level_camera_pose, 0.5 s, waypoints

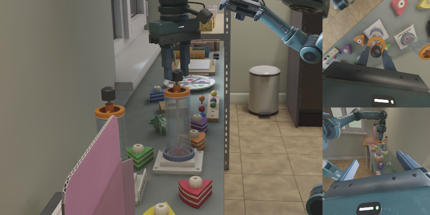R 248 179 1489, -32 7 -94, -91 -30 29, 110. L 25 251 994, 1 100 0, -82 1 -58, 36. Camera 483, -1 32 95, 100 4 0
R562545622468507406409470529110 L506563499501600500418501442036

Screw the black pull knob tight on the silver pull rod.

L506563499501600501402501518024
